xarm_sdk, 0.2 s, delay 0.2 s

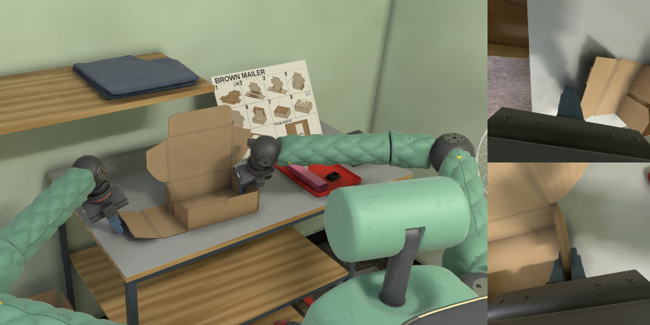R 894 -91 37, 48 7 -87, 14 -99 0, 9. L 836 312 17, 4 -32 -95, 12 -94 32, 0. Base. Camera -506 530 972, 80 -35 -48, -38 -93 5
right.set_servo_cartesian([893.7, -90.6, 36.9, -179.8, -29.0, 7.8])
right.set_gripper_position(71)
left.set_servo_cartesian([835.8, 312.3, 17.0, 161.1, 0.1, 7.5])
left.set_gripper_position(0)
base.move(0.0, 0.0, 0.0)

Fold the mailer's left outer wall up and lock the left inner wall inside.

right.set_servo_cartesian([894.0, -90.3, 36.3, -179.8, -29.0, 7.8])
right.set_gripper_position(48)
left.set_servo_cartesian([839.0, 280.8, 38.2, 156.6, -1.6, 8.0])
left.set_gripper_position(3)
